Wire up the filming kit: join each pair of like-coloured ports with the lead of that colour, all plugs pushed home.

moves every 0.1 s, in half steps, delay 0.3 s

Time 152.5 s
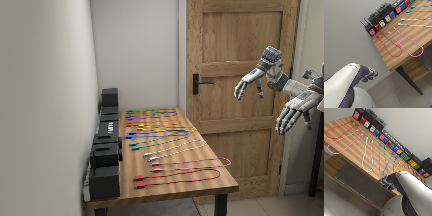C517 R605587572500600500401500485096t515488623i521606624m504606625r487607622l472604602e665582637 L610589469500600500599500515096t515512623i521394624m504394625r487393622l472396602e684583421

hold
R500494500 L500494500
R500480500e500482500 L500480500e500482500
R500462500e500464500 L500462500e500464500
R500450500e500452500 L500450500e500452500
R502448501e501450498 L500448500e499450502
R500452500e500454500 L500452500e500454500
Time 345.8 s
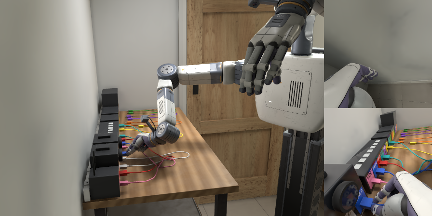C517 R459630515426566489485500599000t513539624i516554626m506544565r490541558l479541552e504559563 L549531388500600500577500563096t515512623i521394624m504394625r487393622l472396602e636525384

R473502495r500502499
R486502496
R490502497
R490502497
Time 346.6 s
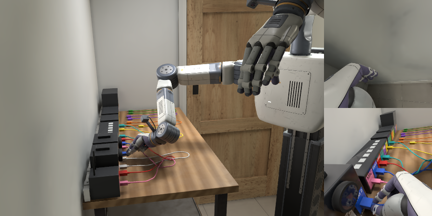C517 R460630515426566489486500599000t513539624i516554626m506545563r490543555l478542550e504559563 L548531388500600500577500563096t515512623i521394624m504394625r487393622l472396602e636525384

R498502499t502490500i499510499m500500506r500498508l501498505
R499500497t501484500i498517499m500498508r500499506l501497508
R503500499t501483500i498518498m500498505r500499503
R506498501t500490500i499516499m500499504r500500502
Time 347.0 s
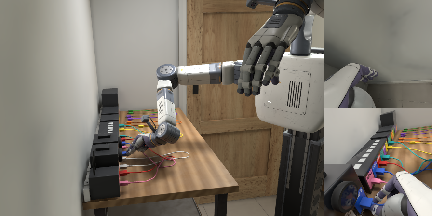C517 R460630515426566489485500599000t514538624i517555626m506544565r490542558l478542551e504559564 L548531388500600500577500563096t515512623i521394624m504394625r487393622l472396602e636525384

R517490503t500497500i500504500r500500502
R525476506i500499501m500501503r500500502l500500501
R530462516t500501500r500500502
R530454532501500498500i500498500
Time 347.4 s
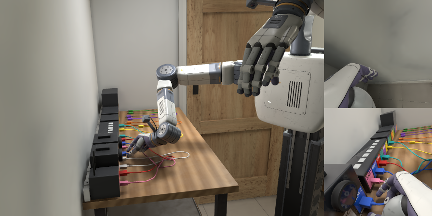C517 R461630515425566489485500599021t515522624i515574624m506542572r490541563l479539559e504559564 L548531387500600500577500563096t515512623i521394624m504394625r487393622l472396602e636525384

R518460562r500499501
R504476594500502496500i500499500
R492490610500502496500
R488496612500502496500
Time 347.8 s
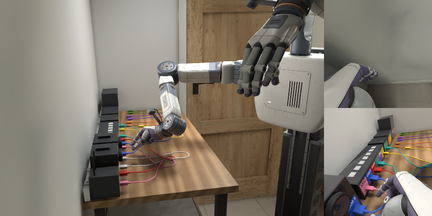C517 R466622520426566489485500599020t515522624i515572625m507543574r490541566l478539560e505556569 L548531387500600500577500563096t515512623i521394624m504394625r487393622l472396602e636525384

R486498613501502494500
R486498613501502494500
R486498613501502494500
R486498613501502494500
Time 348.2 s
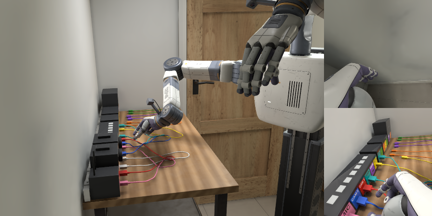C517 R465620542428569490486500599020t515522624i515571625m507543574r490540566l478539560e513554590 L547531388500600500577500563096t515512623i521394624m504394625r487393622l472396602e636525384

R485496615500502493500
R486498613500502493500
R487498611501502494500e581512559
R487498611501502494500e576514548
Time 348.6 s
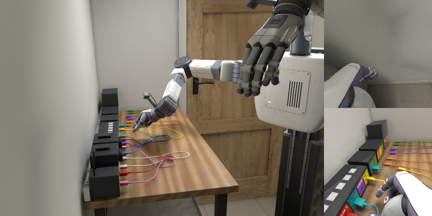C517 R462620565431572491487500599020t515523624i515571625m507543574r490540566l478539560e528555609 L548531388500600500577500563096t515512623i521394624m504394625r487393622l472396602e636525384

R486498613501502494500e573514542
R486498613501502494500e563510531
R487500611501502494500e557510525
R487502611501502494500
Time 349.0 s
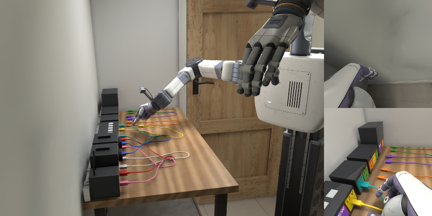C517 R459619588435576492489501599020t515523624i515571625m507543574r490540566l478539560e545558622 L548531388500600500577500563096t515512623i521394624m504394625r487393622l472396602e636525384

R487512607500502496500
R487522599500502496500
R489530584e510502503
R491536565501502498500e500504500
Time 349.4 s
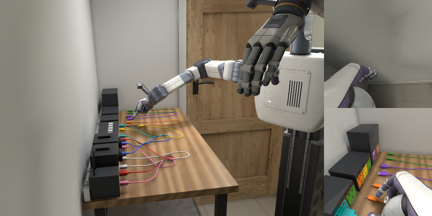C517 R457620611439579493490500599020t515523624i515571625m507543574r490540566l478539560e557559627 L548531388500600500577500563096t515512623i521394624m504394625r487393622l472396602e636525384

R494532541e498506499
R497524524
R500512512
hold
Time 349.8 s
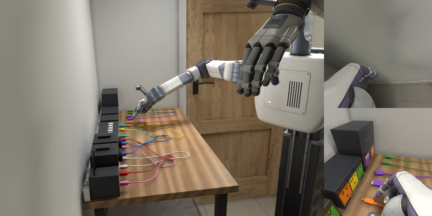C517 R455626627440580494491501600020t515523624i515571625m507543574r490540566l478539560e559559628 L548531388500600500577500563096t515512623i521394624m504394625r487393622l472396602e636525384

R500502500
hold
hold
hold
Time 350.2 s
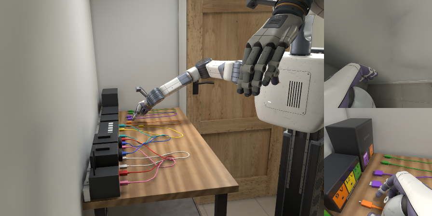C517 R455629629440580494491500600020t515523624i515571625m507543574r490540566l478539560e559560628 L548531388500600500577500563096t515512623i521394624m504394625r487393622l472396602e636525384

R482516506501500498500t500504500i500495500
R466530510501502498500
R468536506t500504500i500495500e450490479
R483530501t500504500i500495500e461484483
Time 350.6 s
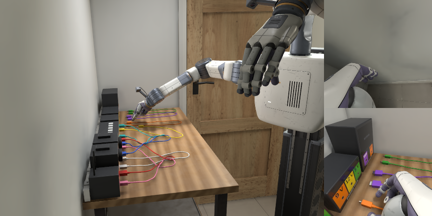C517 R454629629440580494491500600020t515523624i515571625m507543574r490540566l478539560e559560628 L548531388500600500577500563096t515512623i521394624m504394625r487393622l472396602e636525384

R497518501i500495500e477486491
R502508501t500503500i501495500e487488494
Rt499504500i500495500
R500504500i500495500
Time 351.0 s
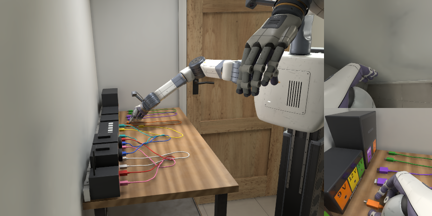C517 R449636630440580495492500600011t516528624i515564626m507543574r490540566l478539560e549557624 L547532388500600500577500563096t515512623i521394624m504394625r487393622l472396602e636525384

Rt499504500i500495500
Rt499504500i501494500
Rt499505500i501493500
Rt499501500i500497499
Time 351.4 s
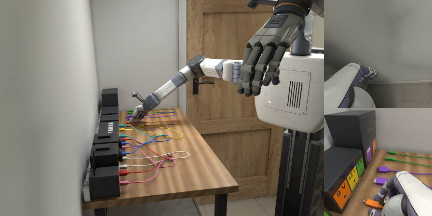C517 R449636630440580495492500600006t516531624i516560626m507543575r490540566l478539560e549556624 L548531388500600500577500563096t515512623i521394624m504394625r487393622l472396602e636525384

Rt499508497i501491496m500500499r500501499l500500499
Rt500515495i503484493m500500497r500500497l501500497
Rt501520493i504480491
R500498500i503481492m500500497r500500497l501501497
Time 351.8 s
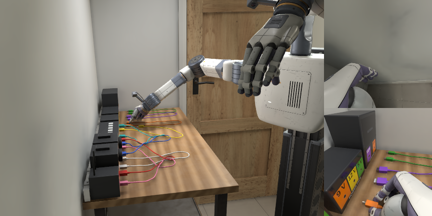C517 R449636630440580495492500600003t516532625i516557627m507543575r490540566l478539560e549556624 L548531387500600500577500563096t515512623i521394624m504394625r487393622l472396602e636525384

R499482502i502480491m500500497r500500497l501501497
R497468498t501517494i502483493m500500497r500500497
R492460490500498500500t501511497i501489496m500500497r500500497l500500498
R485468486500496500500t503509498i497491497m500500497r500500497l500500498
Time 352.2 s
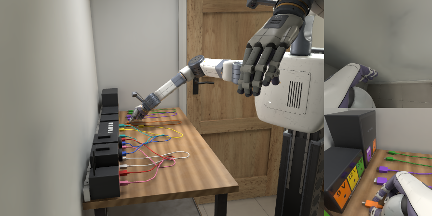C517 R449635630440580495492500600001t516533624i516556626m507543571r490540562l479539556e549556624 L548531387500600500577500564096t515512623i521394624m504394625r487393622l472396602e636525384

R477486488t504509498i500490497m500500497l500500498
R476500493m500500497r500501498l500501498
Rm500500497
hold
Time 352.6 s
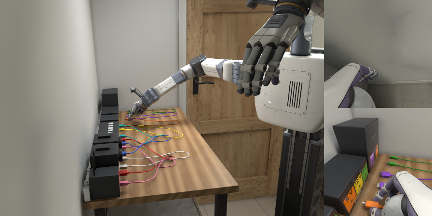C517 R447629628441580494491500600002t515533624i516556626m507543567r490540559l479540553e551555625 L548531388500600500577500563096t515512623i521394624m504394625r487393622l472396602e636525384

Rm500501498r499501499l500501499
hold
hold
R494500499502498501500m500501499r500502499
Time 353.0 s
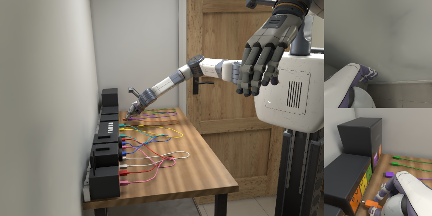C517 R445629628441580494490500600002t516533625i516556626m507544564r490541557l479541552e548555624 L547531388500600500577500563096t515512623i521394624m504394625r487393622l472396602e636525384

R486502496501496503500
R483502497
R488500497
R492498498
